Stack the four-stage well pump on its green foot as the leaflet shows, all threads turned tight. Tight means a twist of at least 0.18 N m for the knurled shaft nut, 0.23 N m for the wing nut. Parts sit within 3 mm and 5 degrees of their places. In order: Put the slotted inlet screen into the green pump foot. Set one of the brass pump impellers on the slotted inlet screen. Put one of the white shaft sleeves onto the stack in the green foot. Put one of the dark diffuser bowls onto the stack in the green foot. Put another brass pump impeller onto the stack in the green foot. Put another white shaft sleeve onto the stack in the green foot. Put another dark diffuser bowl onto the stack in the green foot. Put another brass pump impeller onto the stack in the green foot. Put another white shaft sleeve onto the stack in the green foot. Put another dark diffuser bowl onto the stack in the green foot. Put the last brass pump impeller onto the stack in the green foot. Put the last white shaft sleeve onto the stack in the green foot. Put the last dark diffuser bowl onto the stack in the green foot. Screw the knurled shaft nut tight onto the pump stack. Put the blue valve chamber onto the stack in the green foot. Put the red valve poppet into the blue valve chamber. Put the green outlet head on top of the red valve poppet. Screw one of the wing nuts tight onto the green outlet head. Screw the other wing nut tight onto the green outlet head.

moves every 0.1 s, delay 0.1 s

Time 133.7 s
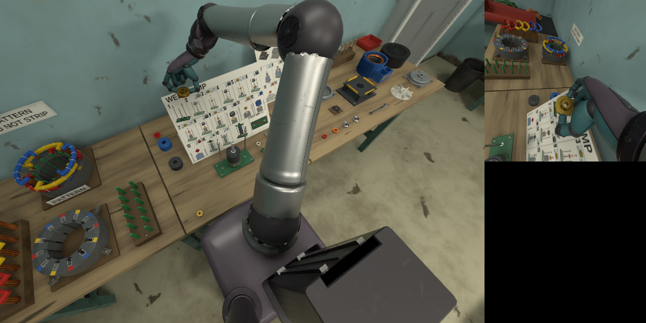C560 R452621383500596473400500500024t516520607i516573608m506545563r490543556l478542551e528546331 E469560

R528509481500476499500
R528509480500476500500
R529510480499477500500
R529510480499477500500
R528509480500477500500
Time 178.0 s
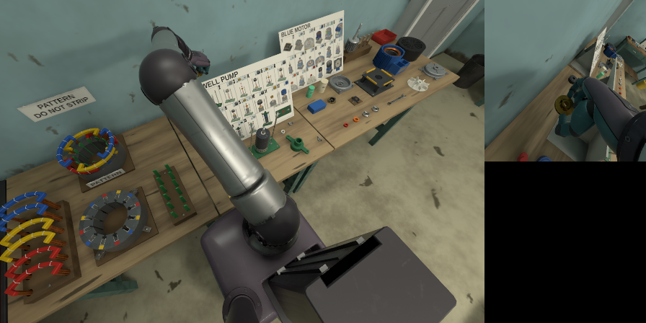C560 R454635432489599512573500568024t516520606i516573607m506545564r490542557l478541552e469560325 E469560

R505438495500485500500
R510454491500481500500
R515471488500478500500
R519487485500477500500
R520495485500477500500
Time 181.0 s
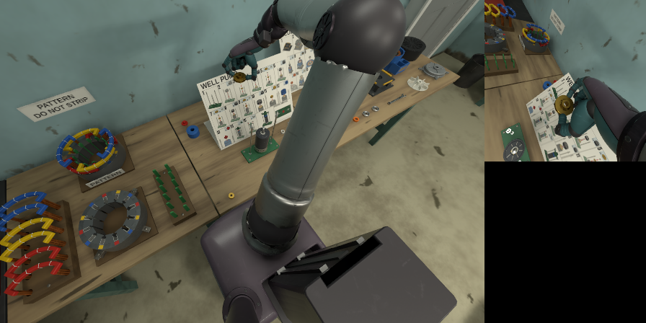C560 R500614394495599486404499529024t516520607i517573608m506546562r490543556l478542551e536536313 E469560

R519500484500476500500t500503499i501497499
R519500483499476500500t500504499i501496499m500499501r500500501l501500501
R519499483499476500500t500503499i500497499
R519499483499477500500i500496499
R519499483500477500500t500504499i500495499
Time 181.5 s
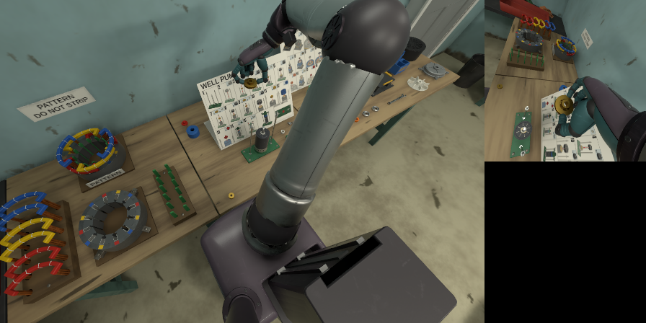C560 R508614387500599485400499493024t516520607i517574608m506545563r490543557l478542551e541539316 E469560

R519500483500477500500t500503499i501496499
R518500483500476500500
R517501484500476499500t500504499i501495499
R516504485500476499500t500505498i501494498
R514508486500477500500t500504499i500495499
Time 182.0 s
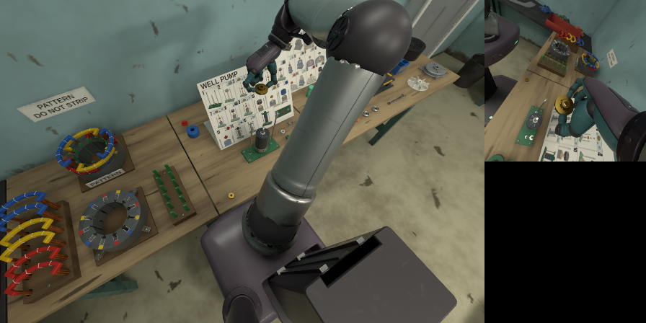C560 R516614381505599486408500461024t516520607i517573608m506545563r490543557l478542551e543540317 E469560

R512513488499477500500t500503499i500496499
R510520490499477500500m500500501l500499500
R507526493500476499500r500500501l500499501
R503532495500476499500
R501537497500477500500m500500501
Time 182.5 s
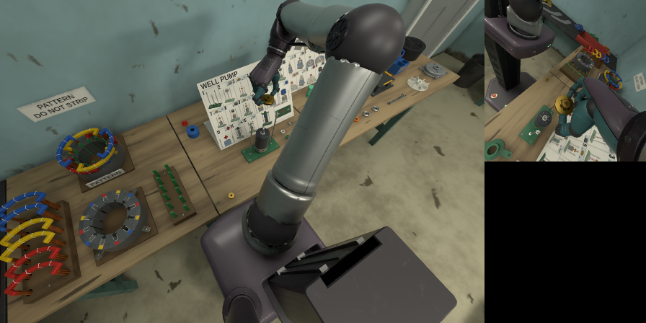C560 R521622376511599489430500429024t516520606i516574608m506545564r490543557l478541552e544543321 E469560

R500544498500479500500t500504499i501495498
R500549499500482500500t500503499r500500499
R499551499501488500500t500504499m500500499l500500499
R499549499t500505499i501494499l500501499
R500540499501498500500t500506498i501494498m500500498
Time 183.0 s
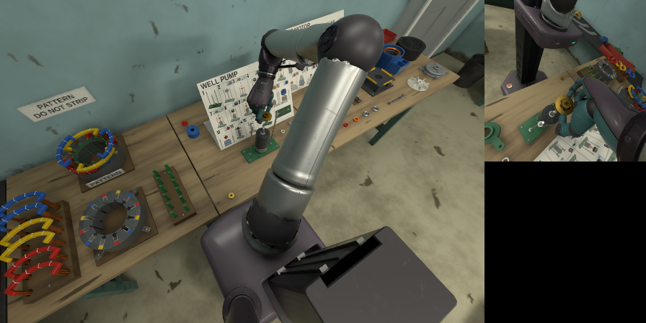C560 R521643376513599493452500412024t516520606i517573607m506545564r490543557l478541552e545550331 E469560

R500530498t500507498i501493498r499500499
R500517499t500508498i501492497
hold
Rt501505499i501495499m500501500r500501499
Rt501503499i501497499
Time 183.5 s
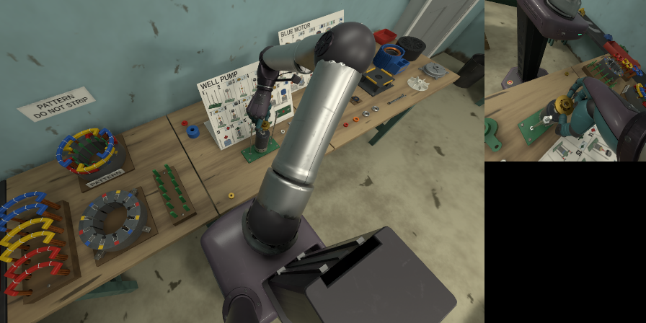C560 R521654376513599493453500412023t516520607i517573607m506545563r489543556l478542551e547555336 E469560

Rm500500501r500500501
Rt500503499l501499501
Ri500496499m500499502
hold
R499499498
hold
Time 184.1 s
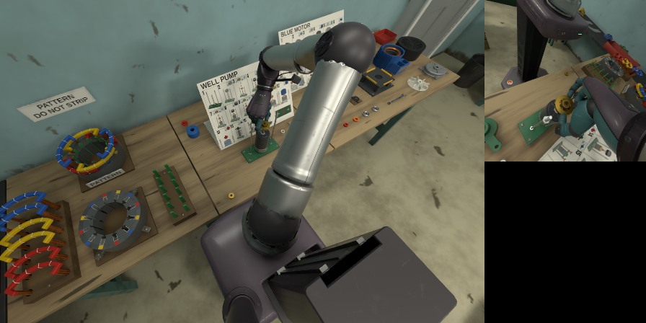C560 R521654376513599493453500412024t516520606i517574607m506544565r490543557l478541552e547555336 E469560

hold
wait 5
R500501499500498500500
R500503499499497499500
R499509499
R499514499
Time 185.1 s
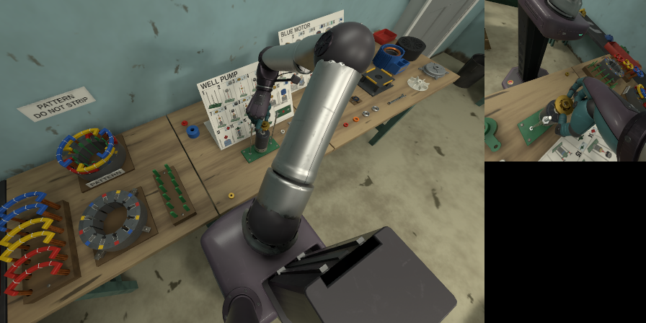C560 R521654376514599493454500411024t516520606i516574607m506544565r490543557l478541552e546556336 E469560

R500517499
R501518499
R500517499
R500515499
R500510499
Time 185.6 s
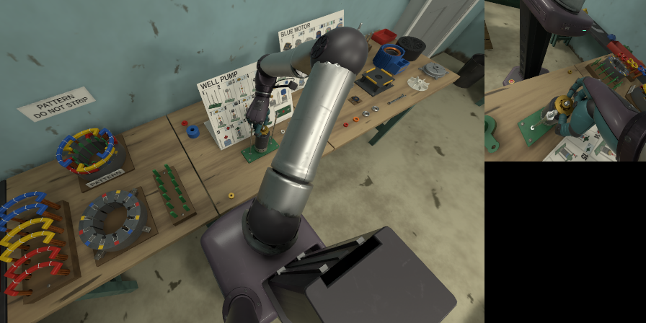C560 R521661376514599492455500411024t516520606i516574607m506544565r490543557l478541552e546559339 E469560

R500504499
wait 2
Rt500501500i500498500
Rt500501500i500499500
Rt500498500i500502500
Rt498496500i500503500
Rt498497500
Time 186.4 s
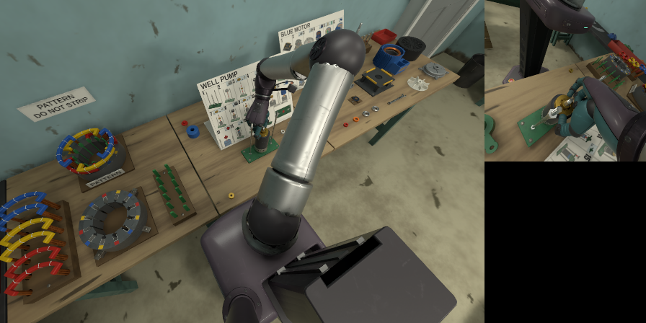C560 R521664376514599493455500411026t516519606i516575608m506544565r490543557l478541552e547561340 E469560

Rt500498500
R497497500m500499504r500498504l500499502
R491493503m500500506r500500504l501497503
R489492505m500500506r500500504l500499505
Rm500500505r500500503
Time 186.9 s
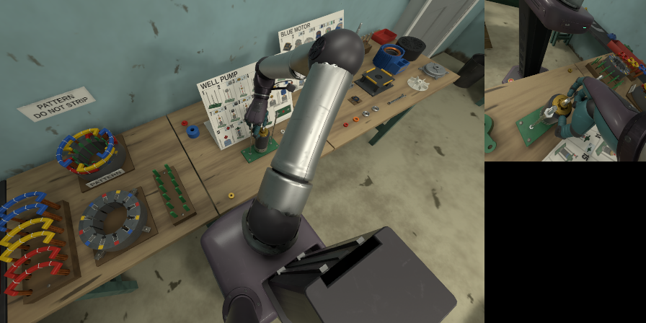C560 R519663377514599492455500411028t516517607i516577608m506544570r490542561l479539555e546561341 E469560

R497498501l500500503
Ri499501500m500500502r500500502l501500502
Rr500500502
R498499499500500500500
R500490500t501505500i500495500m500500501r500498502l500500501
R503475503500502500500
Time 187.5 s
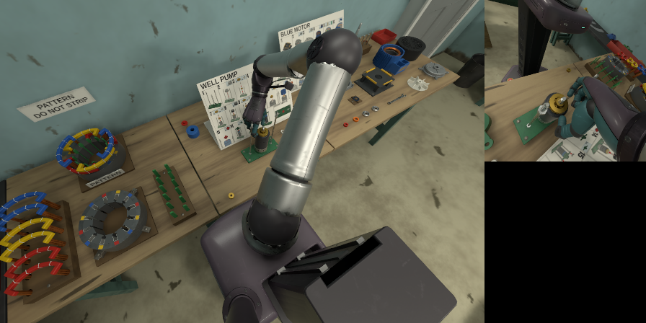C560 R518662377514599493456500410029t516517607i516577608m506544574r490542565l479539559e545561341 E469560

R510460509501505501500i500495500r500499501
R521453517501508502500t500503500i500495500
R532456526501511502500t500502500
R542464532502514503500
R547477536502517503500t501503500i500499500
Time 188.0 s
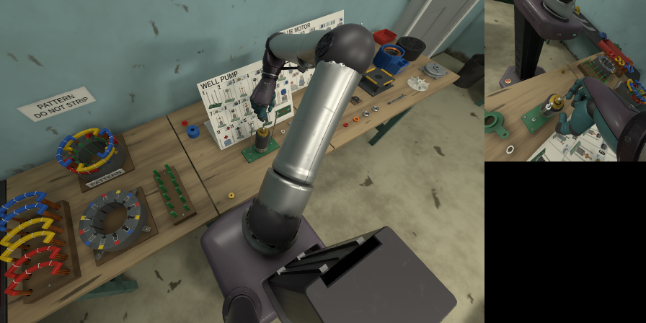C560 R526645385511599493447500415018t516523607i517569608m506544574r490540566l478539559e547556336 E469560

R550491538503519504500t500501499i500498499m500500499
R546512535503519504500t500502500i500499500m500500499
R538533528504518503500t500501499i500497499
R527550519503515502500t501500500i500501500m500500501
R517560512503513502500t501500500i500501500m500500501
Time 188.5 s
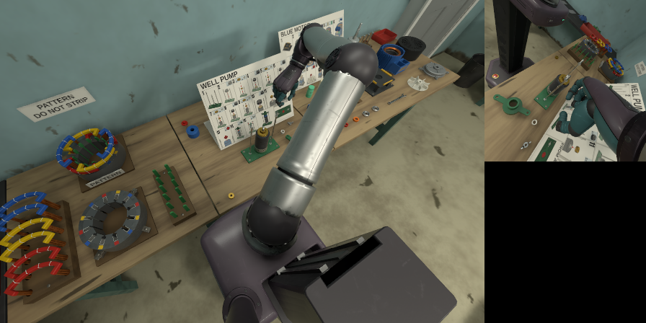C560 R545648400503600495426499433014t517525606i517567607m506544574r490540566l478539559e556567340 E469560

R509564507503510502500
R505565503503509501500t500501500
R502562500503507501500
R500556498502506501500
R500546498502505501500
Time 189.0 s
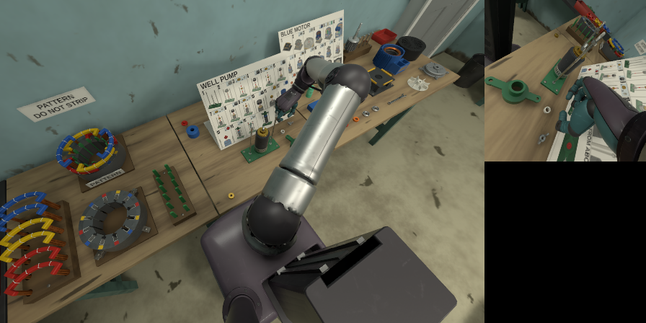C560 R548676403500600498417499445015t518526606i517568607m506544574r490540566l478539559e562581345 E469560

R500535498502504500500
R500522499
R500511499
hold
hold
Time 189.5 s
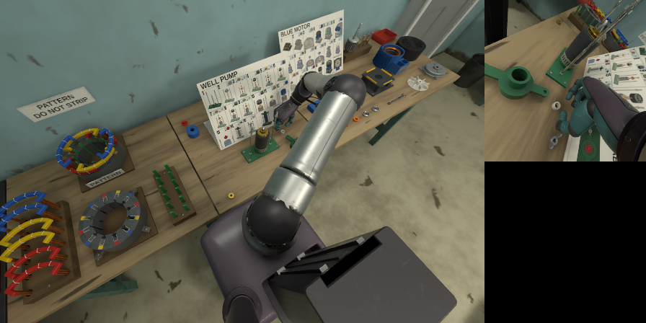C560 R548689403500600500414500448015t518526606i517568607m506544574r490540566l478539559e564589347 E469560

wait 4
R501507496500501500500
R502515493
R502519493
R501515495
R500509497
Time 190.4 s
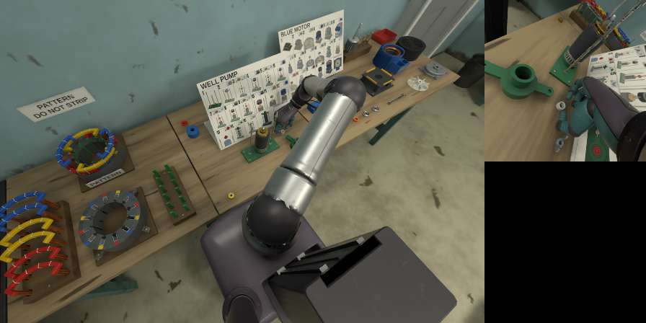C560 R549693401500600500414500449015t518526606i517568607m506544574r490540566l478539559e565591347 E469560

hold
hold
hold
Rt500505500i500495500
hold
hold
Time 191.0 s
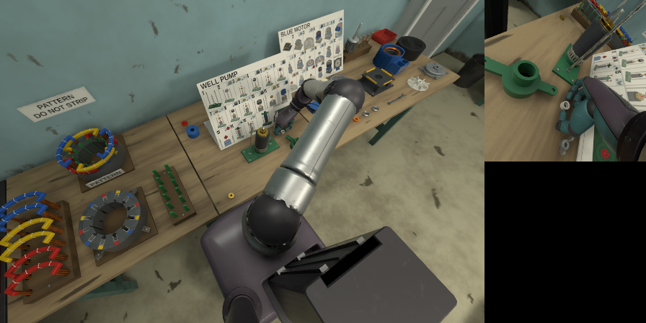C560 R549696401500600500414500449014t518526606i517568607m506544574r490540566l478539559e565592347 E469560

Ri501495500
Rt500501500
Rt500502500i501495500
Rt500500499i500499499m500500499
Rt500503498i500497498m500500497r500500498l501500498
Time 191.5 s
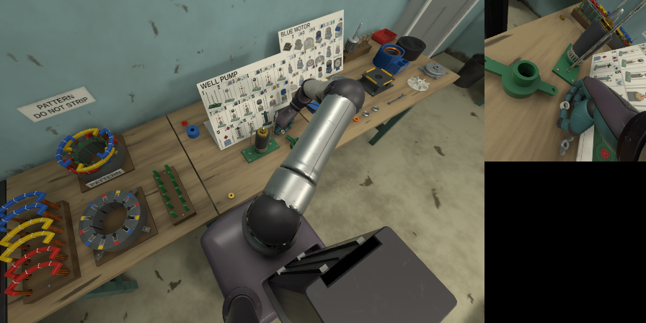C560 R549695401500600500414500449006t517531607i518561608m506544574r490540566l478539559e565592347 E469560

Rt501506496i501494496r500500497
Rt501506497m500500497l501500497
Rt501507498i502492497m500500497r500500497
Ri501492497m500500497r500500497l501500497
R499497499m500500497
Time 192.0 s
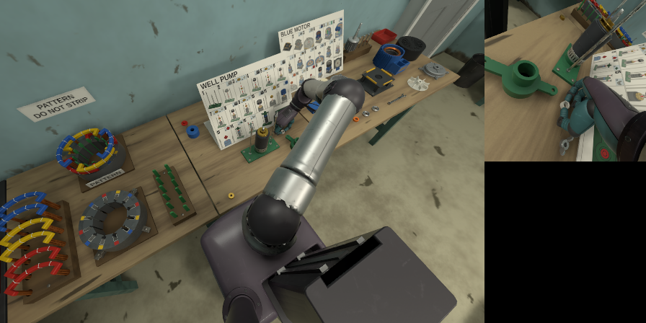C560 R549695401500600500414500449005t518532605i519561607m506544570r490540563l479539557e565592347 E469560

R500484499m500500497r500500497l500501498
R500468499m500500497l500500498
R500452499
R499443499m500500497r500501498l500501498
R499438499
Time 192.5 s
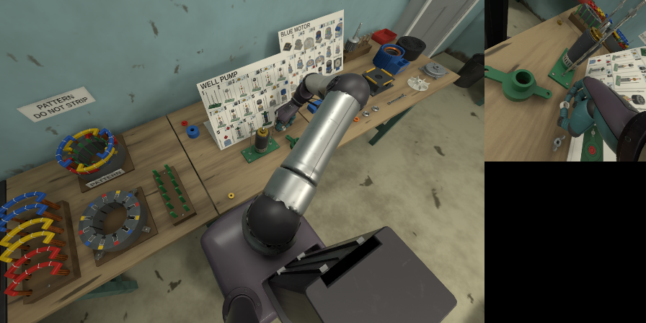C560 R549689401500600500414500449004t518532606i518560608m506544566r490540559l479540553e565586345 E469560

R500436499
R500436498m500501499r500501498l500501499
R498436497
R492439492500498500500
R485442486500496500500r499502499
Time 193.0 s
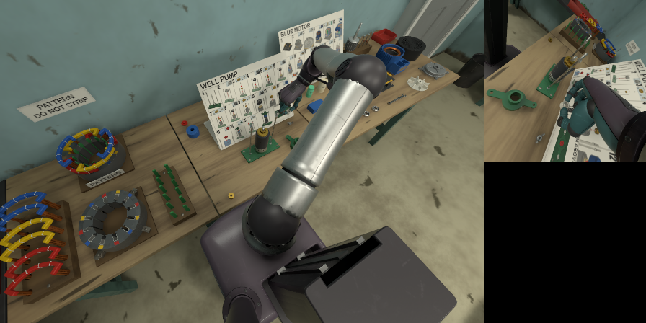C560 R549659401500600500414500449005t518532606i518560608m506545563r490541557l478541551e563571339 E469560

R474451476500493500500
R465462469500491500500
R458475462499489500500
R456486460499489500500
R456501460499489501500
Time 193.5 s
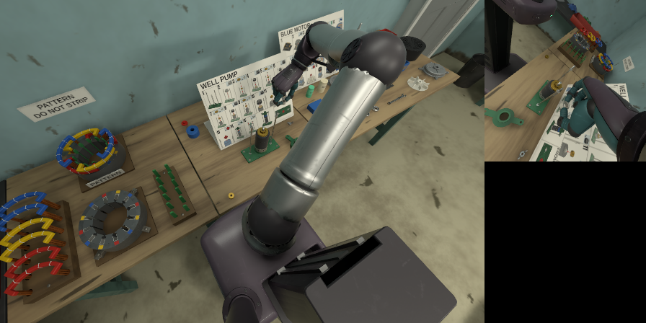C560 R539640393500600501419501442005t518532606i518560608m506545563r490543556l478542551e556555329 E469560

R459515463500489501500e492487489
R469528472500492501500
R481534482500495500500
R491532491
R496526495
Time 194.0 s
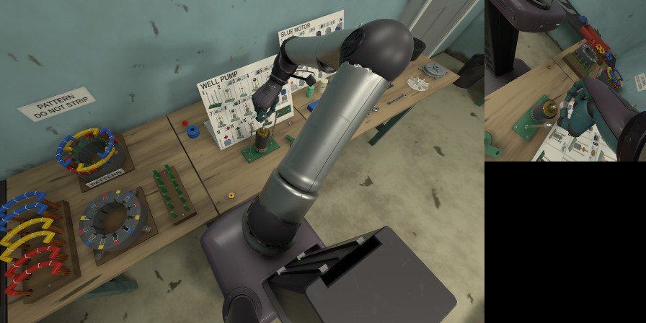C560 R522644378500600500429500430005t518532606i518560608m506545563r489543556l478542551e553550325 E469560

R499515498
R500506498
hold
hold
hold
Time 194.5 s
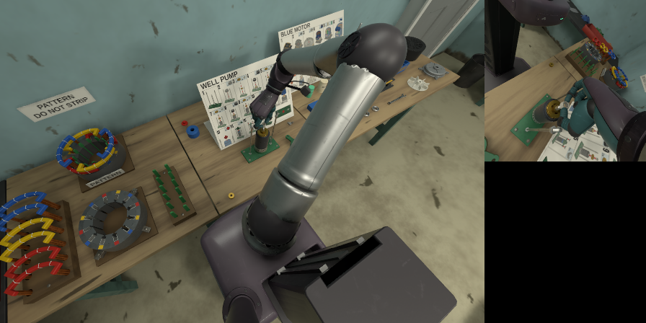C560 R521653376500600500429500429005t518532606i518560608m506545563r489543556l478542551e554552328 E469560

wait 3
R500507499500499500500
R500514499500498500500
R500519499
R500518499
R500512499
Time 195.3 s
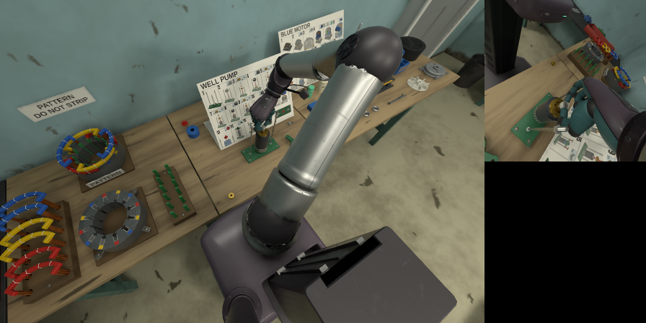C560 R521658376500600500431500428005t518532606i518560608m506545563r489543556l478542551e555554330 E469560

R500506498
hold
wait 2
Rt500504498i501495498
R500500499t500501500i500499500
Rt500498500i500501500
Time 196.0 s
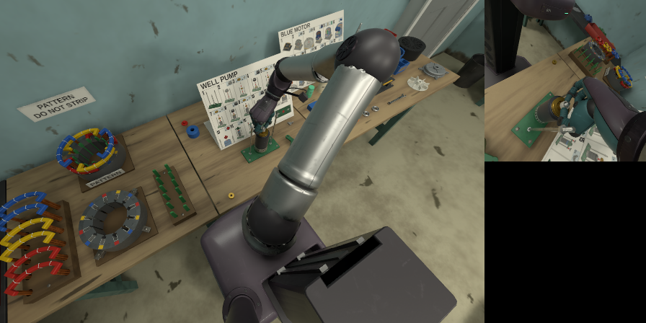C560 R521660376500600500431500428005t518532606i518560608m506545563r489543556l478542551e555555331 E469560

Rt500496501i500504500
Rt500495500i500505500
R499499499
Rm500499505r500499502l500499503
Ri499501500m500500506r500498506
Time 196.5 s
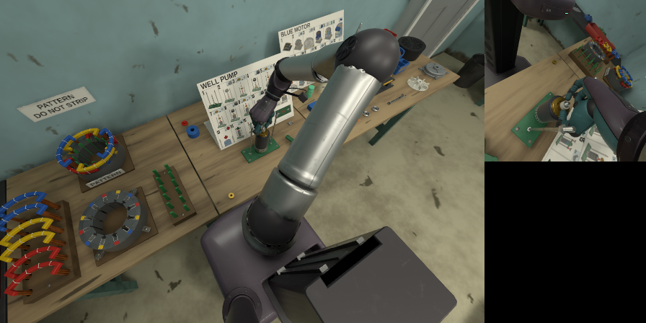C560 R521660376500600500431500428013t518527606i518566608m506545563r489543556l478542551e555556331 E469560

R499496500m500500506r500499504l501498506
R495486504m500500506
R491472507m500499505r501498504l500500503
R492454506t499500500l500500502
R492439504
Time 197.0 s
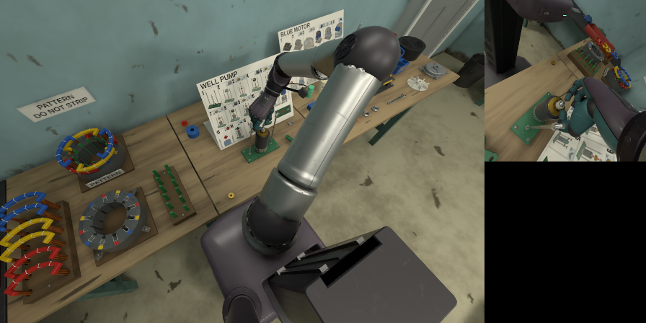C560 R520655378500600500431500427011t518527606i519563608m506543573r490540563l478540557e553554330 E469560

R495433500i499504500r500500502
R498435499r499501502l501500501
R501441499i500501500
R501452499i500499500m500500501
R501470498i500499500
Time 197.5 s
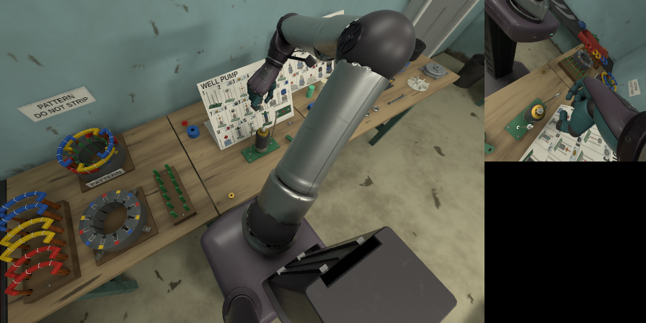C560 R518627379500600500431500428013t517527606i517567608m506543574r490540566l479539559e549545321 E469560

hold
hold
hold
hold
B500497500
B500490500
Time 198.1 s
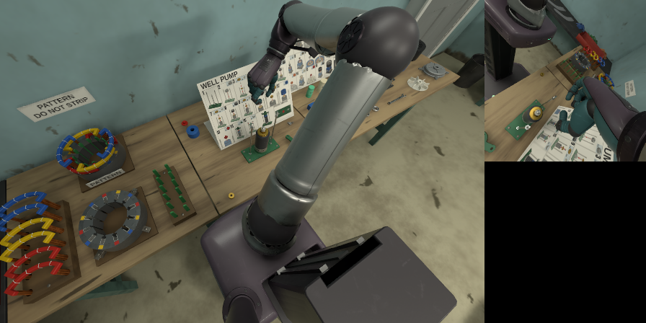C560 R518622379500600500431500428013t517527606i517567608m506543574r490540566l479539559e548543319 E469560

B500482500
B500473500
B500465500
B500457500
B500450499
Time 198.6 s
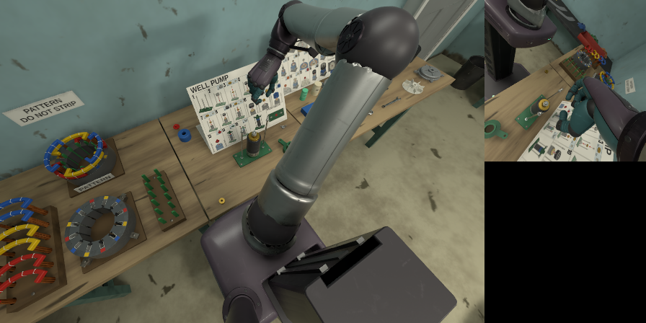C560 R519622379500600500431500428013t517527606i517567608m506543574r490540566l479539559e546543318 E469560

B500445499
B500440500
B500436500
B500432500
B501430499
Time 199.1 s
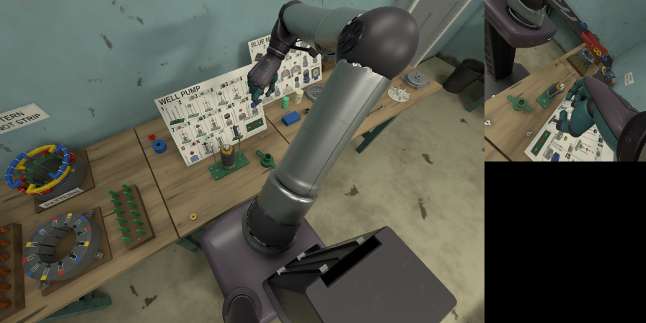C560 R518622379500600500431500428013t517527606i517567608m506543574r490540566l479539559e545543317 E469560

B501429499
B500429499
R500499499 B500431500
B500433500
B500436500
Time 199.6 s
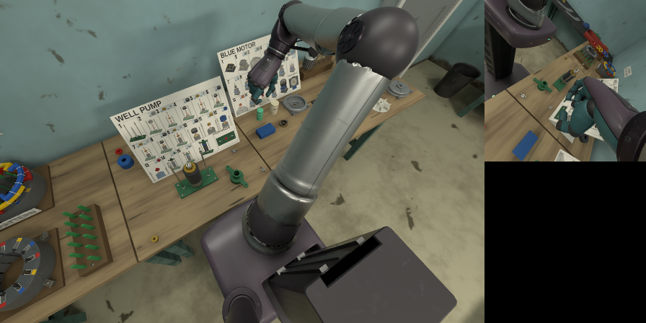C560 R518622379500600500431500428013t517527606i517567608m506543574r490540566l479539559e545543317 E469560

B500440500
B500446499
B500453499
B500459500
B500467500
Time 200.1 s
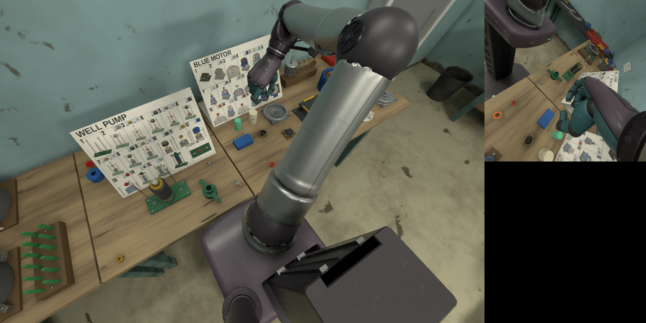C560 R518622378500600500431500428013t517527606i517567608m506543574r490540566l479539559e546543318 E469560

B500475500
B500483500
B500492500
hold
hold
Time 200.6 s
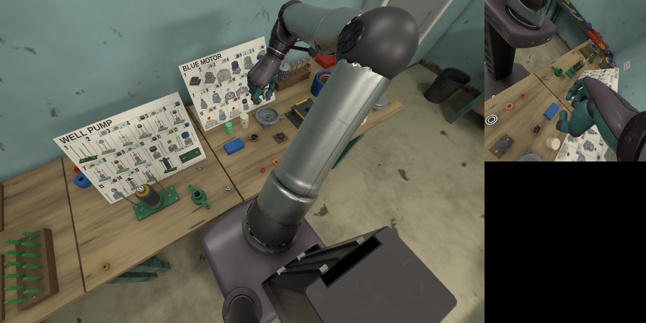C560 R518622378500600500431500428013t517527606i517567608m506543574r490540566l479539559e547543319 E469560

B500500500 E504500
E523500
E554501
E588501
E614502
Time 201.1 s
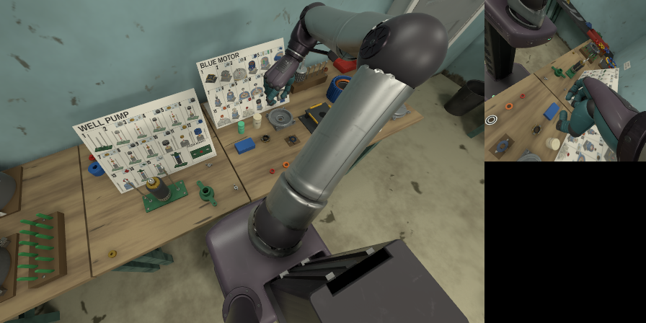C560 R530622377500600500425500434013t517527606i517567608m506543574r490540566l479539559e555543315 E474560

E627502
E623502
E602502
E568502
hold
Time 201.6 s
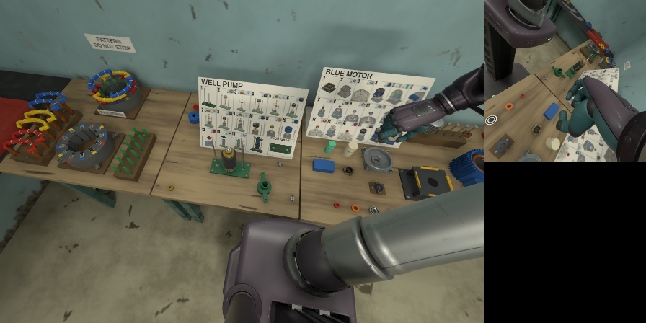C561 R613622328500600500400500494013t517527606i517567608m506543574r490540566l479539559e594543264 E512561

hold
hold
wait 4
Rt501499502i500502503
Rt501492511i498511513
Rt501478517i498526517
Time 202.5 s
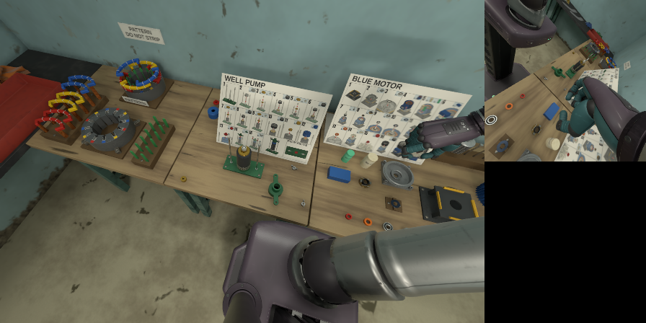C561 R620622319500600500400500502013t517527607i517567609m506543574r490540566l479539559e597543257 E517561

Rt499467514i498533511
Rt498470506i500522503
Rt498482500i501513499
Rt498493498
Rt499498499i500503499
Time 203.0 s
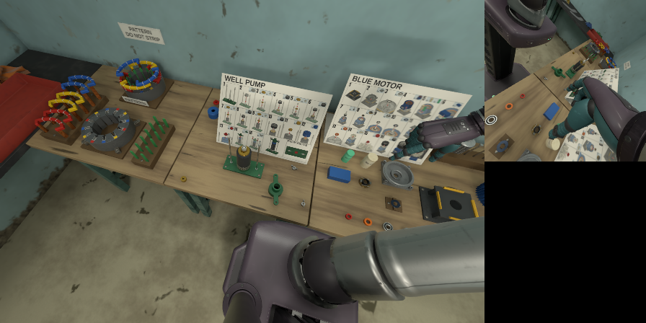C561 R620622319500600500400500502066t516491624i515602625m506543574r490540566l479539559e597543257 E517561

hold
hold
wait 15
R492498514502500500500t500515502i500484502
R484496529504501500500t500518502i500482502
R475495545506501500500t500507502i500493502
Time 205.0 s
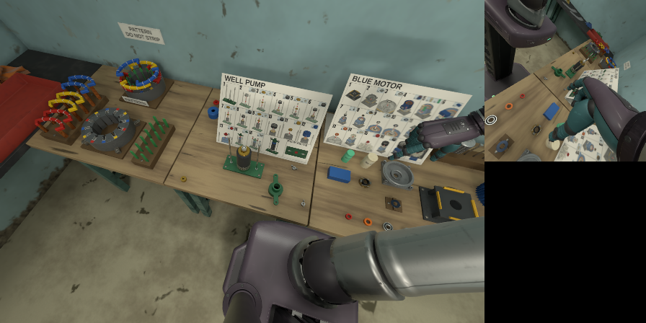C561 R620622320500600500400500502067t515491623i515602624m506543574r490540566l479539559e597543257 E517561

R471494552507501499500t500508501i500493501m500500498r500500498l500500499
R469493556507501499500t500500499i500499500m499500500r501500500l500499500
R468493558508501500500t500507500i500492500m500500499r500500499l500500499
R468493558508501500500t500510500i501490500m500500497r500500497l500500498
R469493557508502500500t500502499i500500499m500500501r500500501l500500501
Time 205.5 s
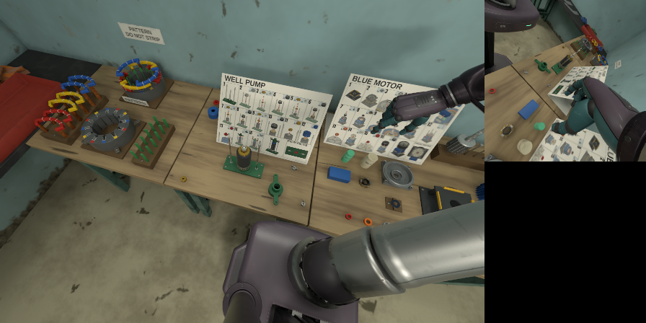C561 R608619343501600510400500504046t515504625i515588626m506543574r490540565l479539559e597544265 E517561

R469493557508502499500t500502499i500500499m500500501r500500501l500500501
R469493557508502499500t499495499i499506499m500500502r500500502
R469493558509501499500
R469493558509501500500
R469493557508501500500t500499500
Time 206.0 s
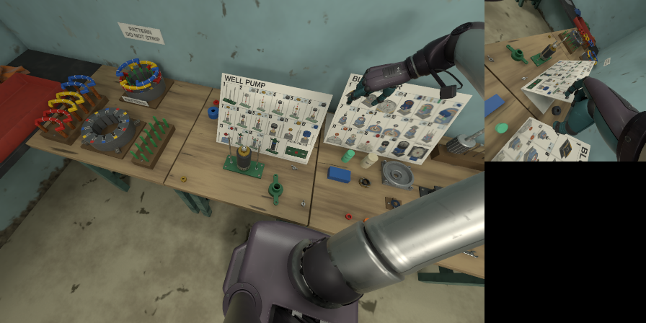C561 R595616369502598521400500506043t515507624i515587625m506543574r490540566l478539559e597548278 E517561

R469494557508501500500
R469494557508501499500
R469496557509502499500
R471503555508502499500
R473515552508502499500
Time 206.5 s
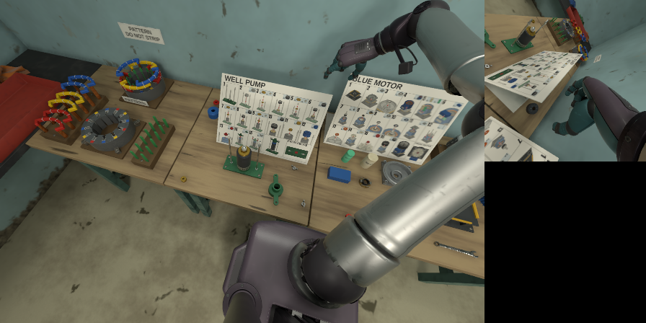C561 R581614396502595532400500508045t515505624i515587625m506543574r490540566l478539559e594555294 E517561

R479531541506501499500
R486546529
R494555515503500500500
R499559506502501500500
R501559501
